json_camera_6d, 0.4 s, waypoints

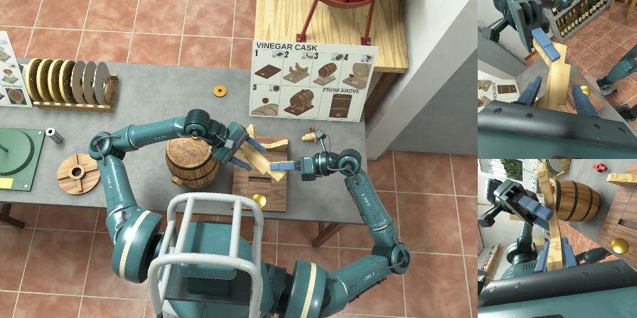R 106 23 1163, -93 7 36, 36 -3 93, 18. L 46 -3 1175, 75 44 49, -61 75 25, 60. Base. Camera 1377, 0 -36 -93
{"right": {"position": [0.106, 0.023, 1.163], "rotation": [-0.073, -0.997, -0.001, 0.355, -0.027, 0.934], "gripper": 0.018}, "left": {"position": [0.046, -0.003, 1.175], "rotation": [0.254, 0.487, -0.836, -0.607, 0.753, 0.254], "gripper": 0.060}, "base": [0.000, 0.000, 0.000]}

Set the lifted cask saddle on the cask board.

{"right": {"position": [0.106, 0.023, 1.163], "rotation": [-0.072, -0.997, -0.003, 0.353, -0.029, 0.935], "gripper": 0.001}, "left": {"position": [-0.001, -0.030, 1.145], "rotation": [0.253, 0.487, -0.836, -0.607, 0.753, 0.255], "gripper": 0.060}, "base": [0.000, 0.000, 0.000]}
